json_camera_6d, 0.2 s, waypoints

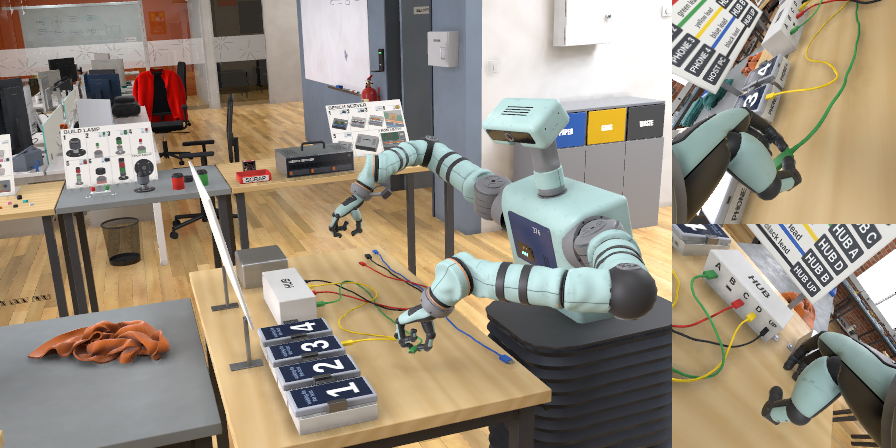R 29 36 1895, 6 96 28, -96 13 -26, 15, tips 14 20 91, 14 59 92, 5 37 62. L 156 253 1394, 5 96 28, 89 8 -44, 2, tips 14 -28 90, 15 -48 92, 5 -38 53. Base. Camera 696, -5 -96 -28
{"right": {"position": [0.029, 0.036, 1.895], "rotation": [0.284, 0.253, -0.925, -0.957, 0.133, -0.258], "gripper": 0.015, "thumb": [0.014, 0.020, 0.091], "index": [0.014, 0.059, 0.092], "middle": [0.005, 0.037, 0.062]}, "left": {"position": [0.156, 0.253, 1.394], "rotation": [0.447, -0.275, 0.851, 0.893, 0.079, -0.443], "gripper": 0.002, "thumb": [0.014, -0.028, 0.090], "index": [0.015, -0.048, 0.092], "middle": [0.005, -0.038, 0.053]}, "base": [0.000, 0.000, 0.000]}

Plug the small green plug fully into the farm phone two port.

{"right": {"position": [0.029, 0.036, 1.895], "rotation": [0.284, 0.253, -0.925, -0.957, 0.133, -0.258], "gripper": 0.015, "thumb": [0.014, 0.021, 0.091], "index": [0.014, 0.059, 0.091], "middle": [0.005, 0.037, 0.062]}, "left": {"position": [0.151, 0.248, 1.394], "rotation": [0.580, -0.260, 0.772, 0.813, 0.120, -0.570], "gripper": 0.000, "thumb": [0.017, -0.045, 0.081], "index": [0.019, -0.032, 0.081], "middle": [0.005, -0.037, 0.053]}, "base": [0.000, 0.000, 0.000]}
